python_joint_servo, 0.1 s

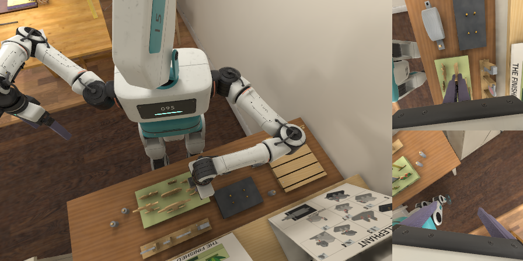R joints 70 138 -37 132 -51 107 -144, 130 -440 320, 0 0 -100, -48 -88 0, 128. L joints 93 31 -89 113 -87 89 4, 389 76 155, 1 -5 -100, 98 21 0, 5. Torso joints 385. Base. Camera 543 21 1008, -44 9 -90, 16 99 3
right.servo_j([1.227, 2.404, -0.645, 2.300, -0.897, 1.869, -2.519])
right.gripper.move(0.128)
left.servo_j([1.621, 0.539, -1.548, 1.970, -1.511, 1.548, 0.076])
left.gripper.move(0.005)
torso.move(0.385)
base.move(0.000, 0.000, 0.000)

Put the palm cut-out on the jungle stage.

right.servo_j([1.227, 2.404, -0.646, 2.300, -0.897, 1.868, -2.519])
left.servo_j([1.621, 0.506, -1.560, 1.945, -1.516, 1.561, 0.085])
left.gripper.move(0.000)
